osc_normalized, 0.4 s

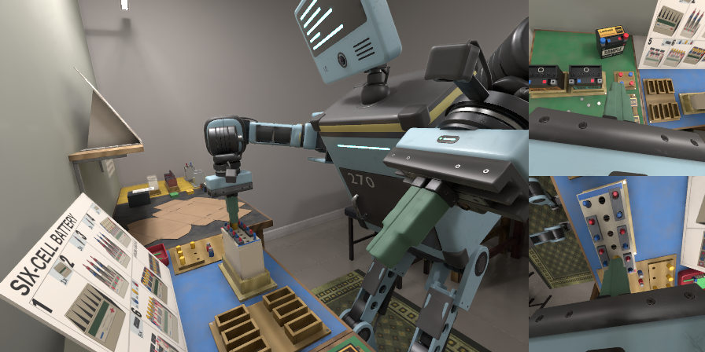R 488 -135 159, 0 0 -100, 100 1 0, 0. L 495 342 284, 69 -17 -70, -24 -97 0, 0. Base. Camera 674 485 408, -41 -88 -22, -89 44 -10

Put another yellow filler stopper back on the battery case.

[0.010, -0.006, 0.037, 0.002, 0.011, 0.000, 0.58, 0.000, 0.000, 0.000, 0.000, 0.000, 0.000, 0.99, 0.000, 0.000, 0.000]
